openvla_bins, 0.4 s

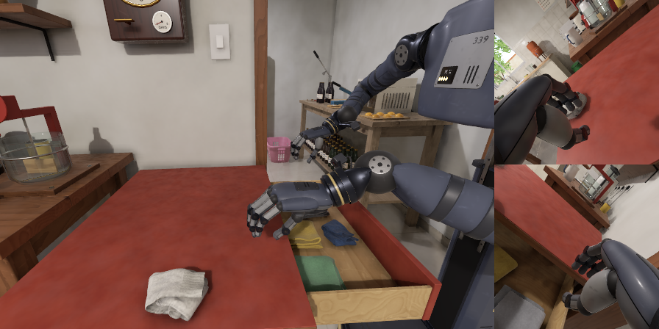R 210 -25 848, -32 91 28, -93 -25 -26, 39, tips 15 20 124, 21 74 125, 4 74 125, -13 75 122, -27 77 109. L 40 127 445, -43 84 33, 90 42 11, 32, tips 15 -24 124, 21 -70 125, 4 -72 125, -13 -71 122, -28 -73 109. Base. Camera 1161, -3 -94 -35

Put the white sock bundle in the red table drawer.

128 128 128 128 128 128 106 128 128 128 128 128 128 128 128 128 128 128 128 128 128 128 72 141 106 128 133 90 70 128 127 129 128 129 128 128 129 128 128 129 128 128 128 128 128 128 128
